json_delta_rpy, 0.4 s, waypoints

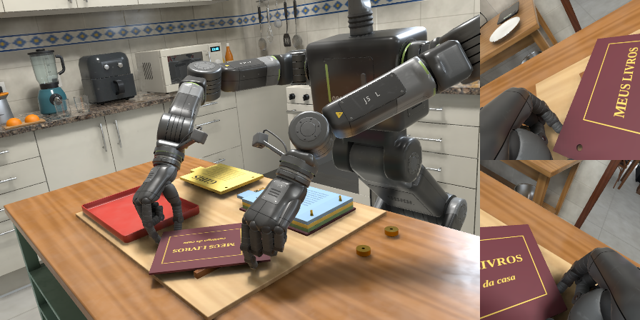R 691 -34 28, 0 26 -96, 100 8 2, 20, tips 15 22 124, 15 71 125, 6 44 69, -10 41 61, -21 41 55. L 635 190 28, 2 -13 -99, -100 -7 -1, 21, tips 15 -21 124, 14 -71 125, 6 -43 68, -10 -41 61, -21 -40 55. Base. Camera 1057 673 395, -61 -74 -29, -75 66 -12

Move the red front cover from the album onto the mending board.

{"right": {"position": {"x": -0.7, "y": 1.5, "z": 0.0}, "rotation": {"roll": 0.1, "pitch": 0.1, "yaw": 0.0}, "grip": 0.26, "thumb": {"thumb_x": -0.4, "thumb_y": -3.6, "thumb_z": 0.2}, "index": {"index_x": -0.4, "index_y": 3.4, "index_z": 0.1}, "middle": {"middle_x": -0.1, "middle_y": 0.0, "middle_z": 0.4}, "ring": {"ring_x": -0.1, "ring_y": 0.2, "ring_z": 0.2}, "little": {"little_x": 0.3, "little_y": -0.5, "little_z": 0.4}}, "left": {"position": {"x": 0.0, "y": -0.3, "z": 0.3}, "grip": 0.26, "thumb": {"thumb_x": 0.3, "thumb_y": 3.2, "thumb_z": 0.2}, "index": {"index_x": -0.1, "index_y": -3.2, "index_z": 0.2}, "middle": {"middle_x": -0.1, "middle_y": -0.1, "middle_z": 0.4}, "ring": {"ring_x": -0.1, "ring_y": 0.2, "ring_z": 0.2}, "little": {"little_x": -0.1, "little_y": 0.1, "little_z": 0.8}}, "base": {"forward": 0.1, "left": -0.4, "turn_left": 0.0}}
